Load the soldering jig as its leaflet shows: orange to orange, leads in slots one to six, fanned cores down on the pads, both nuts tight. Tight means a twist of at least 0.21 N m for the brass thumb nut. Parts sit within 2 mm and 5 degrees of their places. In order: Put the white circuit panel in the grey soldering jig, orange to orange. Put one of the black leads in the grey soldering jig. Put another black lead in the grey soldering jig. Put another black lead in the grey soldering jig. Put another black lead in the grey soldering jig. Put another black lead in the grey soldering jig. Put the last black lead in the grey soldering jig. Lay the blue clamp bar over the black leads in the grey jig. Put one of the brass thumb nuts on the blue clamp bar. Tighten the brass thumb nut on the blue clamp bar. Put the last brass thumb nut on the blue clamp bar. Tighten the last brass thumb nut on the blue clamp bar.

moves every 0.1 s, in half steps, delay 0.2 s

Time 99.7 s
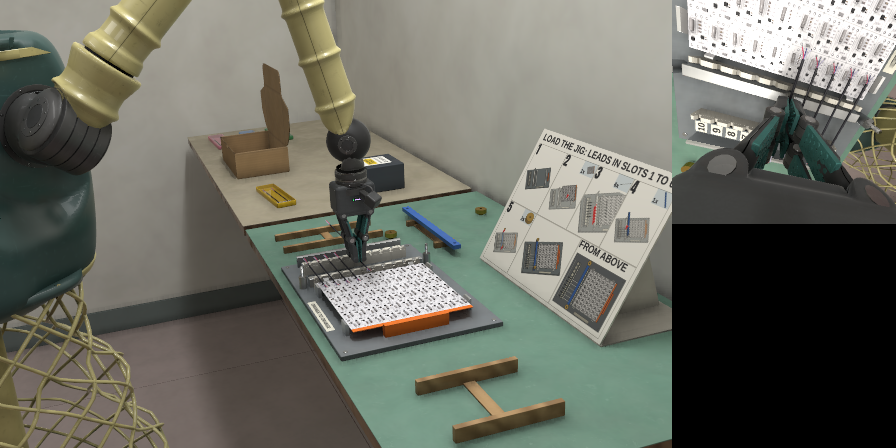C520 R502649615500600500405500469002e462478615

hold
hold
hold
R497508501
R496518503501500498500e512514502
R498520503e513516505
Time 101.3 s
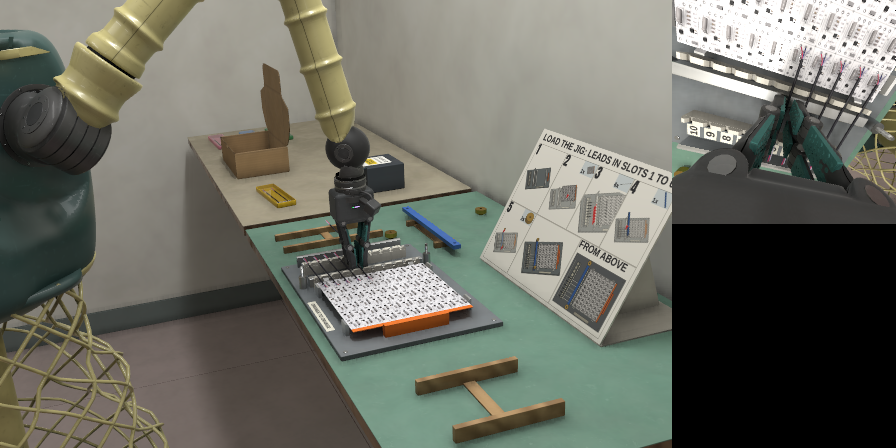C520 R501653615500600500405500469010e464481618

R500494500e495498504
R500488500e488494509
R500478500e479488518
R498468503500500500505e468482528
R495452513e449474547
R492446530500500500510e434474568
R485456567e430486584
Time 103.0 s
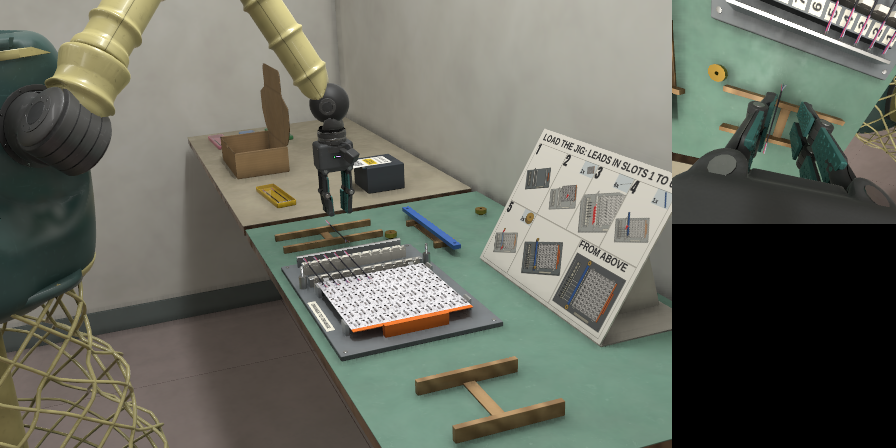C520 R492640666500600499406500467030e426482665

R499538513e524520507
R500524500e522510498
Re510500494
R498498499
hold
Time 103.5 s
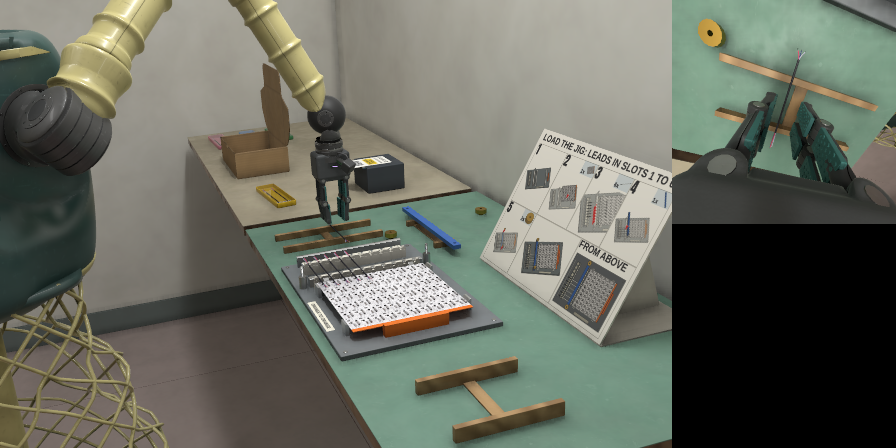C520 R490649676500600500406500467030e426489672

hold
hold
hold
hold
R508508502
R519518504499500502500
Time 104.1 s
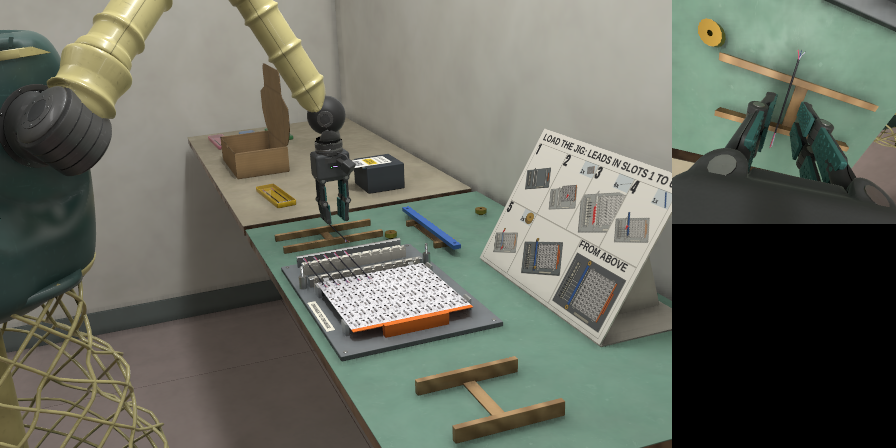C520 R490649676500600501406501467030e427488671

R520520505
R515516502
R507506499
hold
R499500502
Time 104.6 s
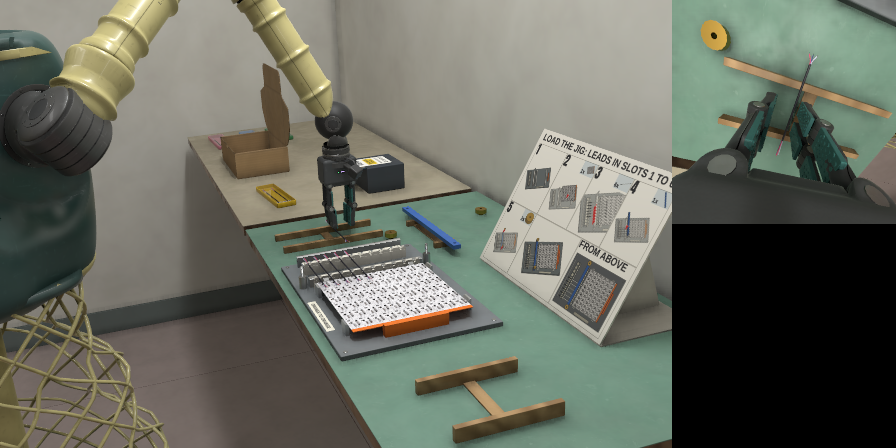C520 R494652677499600500406499467030e431492673

hold
R500500500
hold
hold
hold
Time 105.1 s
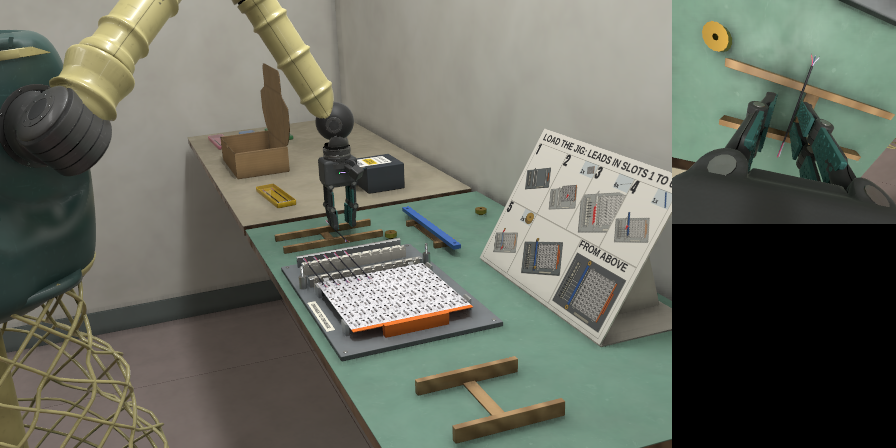C520 R494653677500600500406500467030e431493673

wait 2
R486508497498500499481
R475516495498502499480
R479518497
R491516500
R498512499
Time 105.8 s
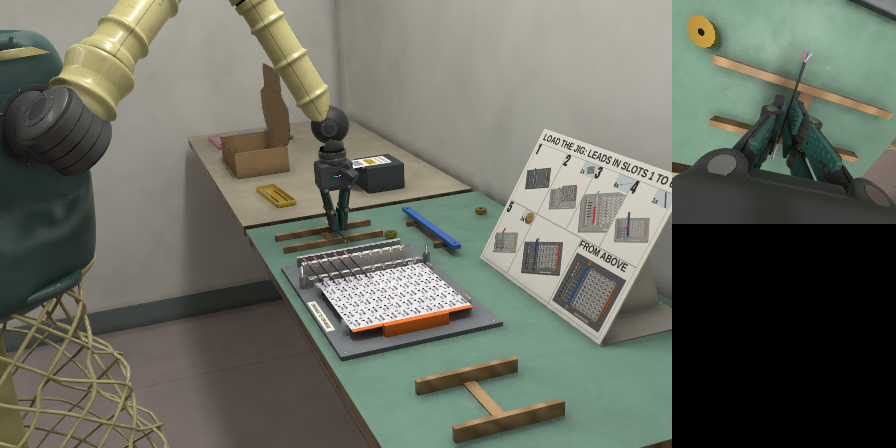C520 R491655676500600499405500468009e430493673

hold
hold
R500498500501500498491
hold
hold
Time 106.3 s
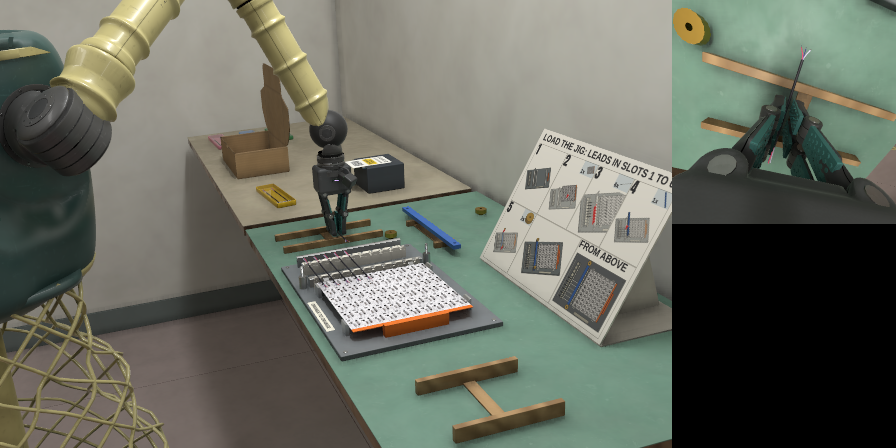C520 R490657676500600499405500468009e432494674

hold
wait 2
R500496500
R500484500
R498456499
R500430491
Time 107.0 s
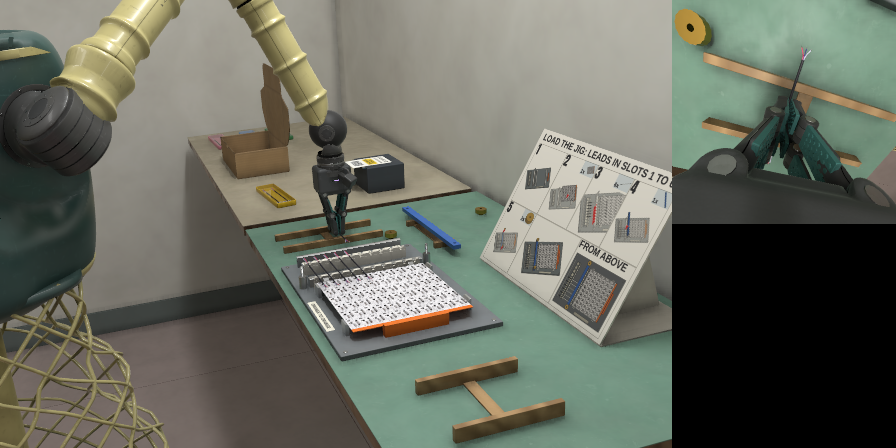C520 R490657676501600500405501468002e432494673

R510424457
R522438420
R531462391
R535482380e555468426
R534492377e565476422
